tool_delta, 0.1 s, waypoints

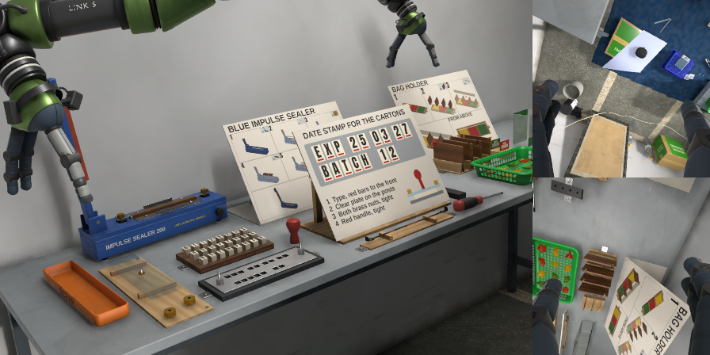R 435 245 1994, 0 100 0, -83 0 56, 126, tips 0 -75 146, 12 74 147, -12 74 147. L -333 239 869, 0 100 0, 83 0 -56, 126, tips 0 75 145, 12 -74 147, -12 -74 147. Base. Camera 605, -2 28 96, 100 9 0

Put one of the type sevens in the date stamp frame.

R505503498500499500500 L496497504500500500500 B551570437
